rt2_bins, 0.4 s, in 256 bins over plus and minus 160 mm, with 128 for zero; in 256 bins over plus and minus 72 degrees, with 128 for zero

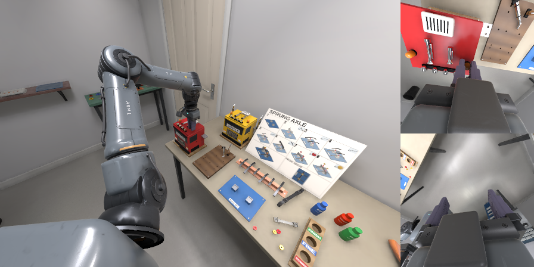R 420 -375 629, 0 0 -100, 0 -100 0, 94. L 174 725 203, 0 0 -100, 59 -81 0, 14. Base. Head 85 39. Camera 167 85 678, 7 77 -63, 100 -9 0

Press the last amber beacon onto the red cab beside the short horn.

0 128 128 128 128 128 128 0 128 128 125 128 128 128 254 128 128 128 128 128
